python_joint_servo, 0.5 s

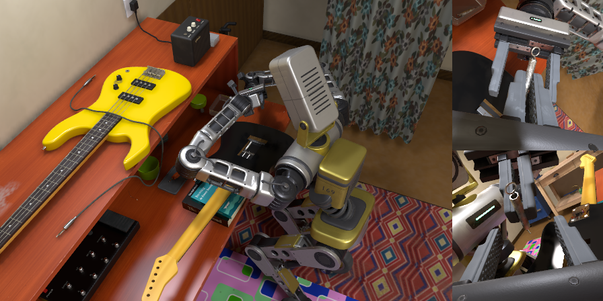R joints 76 57 -83 96 -1 84 107, 349 -121 215, -53 84 12, 77 53 -36, 60. L joints 111 26 -87 118 90 -43 -123, 358 -114 244, 23 -76 -61, -76 -53 37, 7. Torso joints 220. Base. Camera -303 1009 1368, 39 -56 -73, -84 -55 -3
right.servo_j([1.331, 0.996, -1.452, 1.679, -0.013, 1.463, 1.859])
right.gripper.move(0.060)
left.servo_j([1.946, 0.445, -1.519, 2.056, 1.568, -0.756, -2.140])
left.gripper.move(0.007)
torso.move(0.220)
base.move(0.000, 0.000, 0.000)

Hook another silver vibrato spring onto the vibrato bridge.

right.servo_j([1.347, 0.992, -1.456, 1.578, -0.048, 1.563, 1.876])
left.servo_j([1.973, 0.469, -1.507, 2.077, 1.599, -0.797, -2.091])
left.gripper.move(0.000)
